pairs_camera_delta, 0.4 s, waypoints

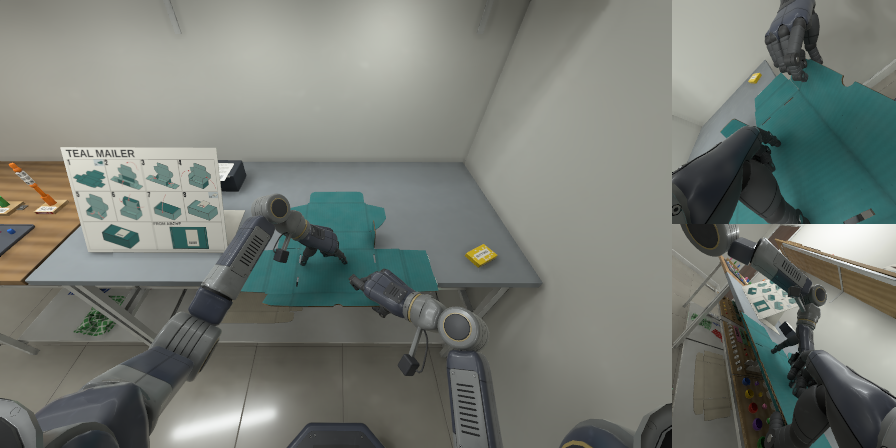R 69 177 611, -27 33 90, -71 -70 4, 31, tips 18 14 108, 16 78 107, 6 44 75, -10 40 67, -21 39 60. L -32 109 717, 1 65 76, -100 3 -2, 74, tips 15 14 122, 14 -105 123, 6 -44 74, -10 -40 66, -22 -39 60. Base. Camera 1396, 0 -71 -71

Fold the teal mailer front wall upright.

R: position x=+2 y=-49 z=+22 rotation rx=-11.2 ry=+8.8 rz=+0.0 grip=-4 thumb thumb_x=-4 thumb_y=+3 thumb_z=-2 index index_x=+0 index_y=-1 index_z=+1 middle middle_x=+0 middle_y=+0 middle_z=+0 ring ring_x=+0 ring_y=+0 ring_z=+0 little little_x=+0 little_y=+0 little_z=+0 | L: position x=-2 y=+12 z=+10 rotation rx=-0.9 ry=-0.3 rz=+0.3 grip=-15 thumb thumb_x=+0 thumb_y=-6 thumb_z=+1 index index_x=+2 index_y=+14 index_z=+4 middle middle_x=+0 middle_y=+0 middle_z=+0 ring ring_x=+0 ring_y=+0 ring_z=+1 little little_x=+1 little_y=+1 little_z=+0 | base forward=+0 left=+0 turn_left=+0.0
